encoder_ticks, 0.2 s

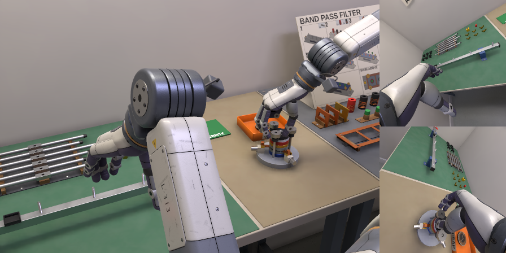R joints 117 39 -120 118 -102 39 -138, 501 -60 94, 0 0 -100, 71 71 1, 29, tips 15 25 124, 24 69 125, 6 69 125, -10 40 66, -21 39 59. L joints 23 78 16 115 81 -97 22, 438 446 241, 0 0 -100, -100 0 0, 96, tips 15 12 123, 21 -106 124, 4 -106 125, -13 -107 122, -28 -104 102. Torso joints 628. Base. Camera -7 771 665, 61 -62 -50, -72 -70 -1
3376,2492,688,3388,888,2490,474,29,15,25,124,24,69,125,6,69,125,-10,40,66,-21,39,59,2311,2941,2234,3358,2967,948,2293,96,15,12,123,21,-106,124,4,-106,125,-13,-107,122,-28,-104,102,628,0,0,2048

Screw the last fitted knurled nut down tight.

3376,2492,688,3388,889,2491,475,20,15,29,124,24,64,125,6,64,125,-10,40,66,-21,39,59,2311,2940,2234,3358,2967,947,2293,96,15,12,123,21,-106,124,4,-106,125,-13,-107,122,-28,-104,102,628,0,0,2048
